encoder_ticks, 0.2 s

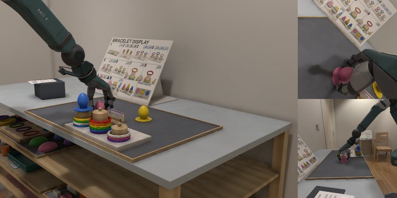R joints -42 22 115 6 0, 455 376 828, 0 0 -100, 74 67 0, 46, tips 15 16 124, 24 77 126, 7 78 125. Torso joints 489. Base. Camera 551 -781 1135, 7 97 -23, 100 -7 0
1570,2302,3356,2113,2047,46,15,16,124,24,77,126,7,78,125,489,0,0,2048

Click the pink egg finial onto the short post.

1570,2302,3356,2114,2048,37,15,21,124,24,72,126,7,73,125,489,0,0,2048
